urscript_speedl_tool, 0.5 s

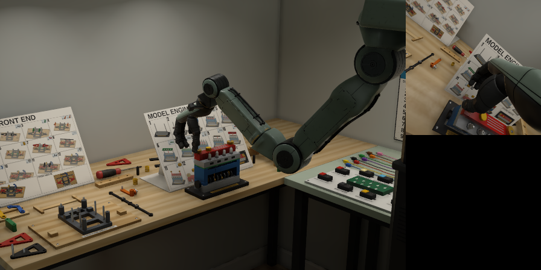R -51 654 2032, 1 100 0, -65 1 76, 43, tips 23 20 150, 31 82 150, 8 82 150, -14 48 79. Base. Camera 1648, 0 29 96, 100 0 0

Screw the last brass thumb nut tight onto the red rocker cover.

speedl(in_tool([-0.066, 0.008, -0.001, 0.00, 0.00, 0.00]), a=5)
rq_move(191)
set_thumb([-0.009, 0.012, -0.004])
set_index([0.000, 0.000, 0.000])
set_middle([0.000, 0.000, 0.000])
set_ring([0.000, 0.000, 0.000])
set_base([0.000, 0.000, -0.002])
